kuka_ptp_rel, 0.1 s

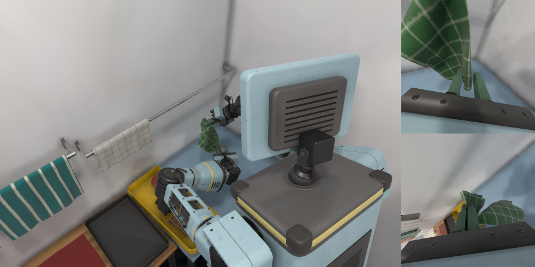R joints 73 13 -32 96 46 -86 -122, 611 -46 299, 51 51 -69, -2 -79 -61, 2. L joints 97 8 -114 100 -9 -70 109, 542 -92 163, 89 -38 -26, -39 -92 0, 24. Torso joints 464. Base. Camera -122 456 1099, 60 -39 -70, -52 -85 2

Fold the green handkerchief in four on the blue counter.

R: GRIP(4.6)
L: GRIP(19.0)
